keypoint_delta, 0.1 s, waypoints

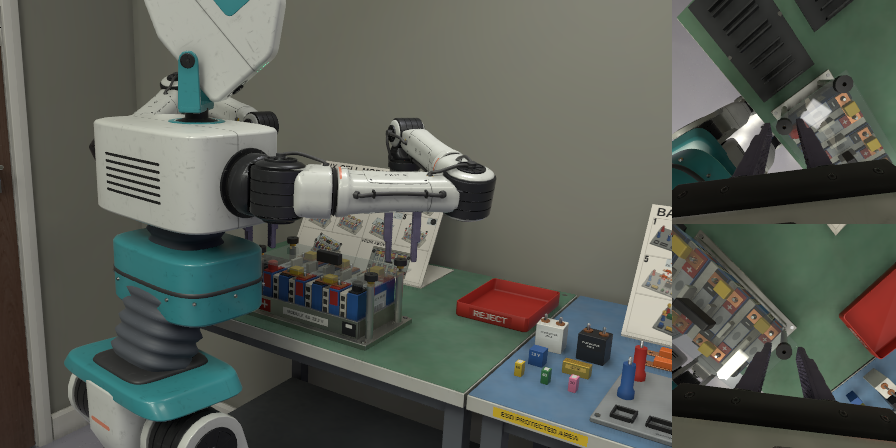R 148 417 1425, 0 100 0, 100 0 2, 42. L -157 418 1497, -1 100 0, 90 1 44, 42. Base. Camera 1399, 1 24 97, 100 -3 0

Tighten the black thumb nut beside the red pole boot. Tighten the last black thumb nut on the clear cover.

R500510500500500500500500500 L500510500500500500500500500 B500500500
